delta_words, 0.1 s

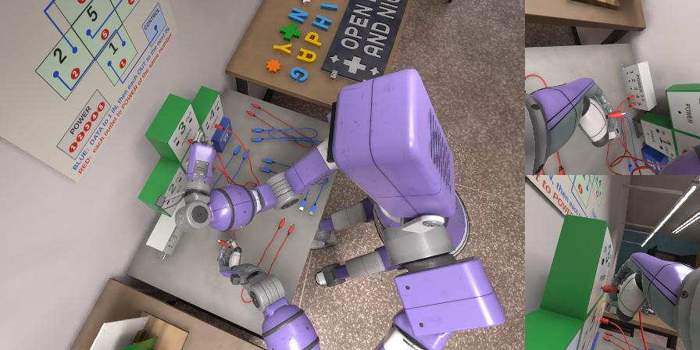R -184 773 392, -17 60 78, 32 -72 62, 1, tips 17 35 106, 19 57 108, 7 45 64, -10 43 57. L -115 941 146, -26 27 93, 55 -75 38, 2, tips 17 -34 106, 18 -57 108, 7 -45 64, -10 -43 57. Base. Camera 1094, -1 93 36, 100 1 0

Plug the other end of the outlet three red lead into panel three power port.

R left 9 down 1 away 3 cw 1 tipleft 1 close 1t504521487i504480487m500500499r500500499 L left 1 close 2t500496498i501505498m500500500r500500500 B500500500
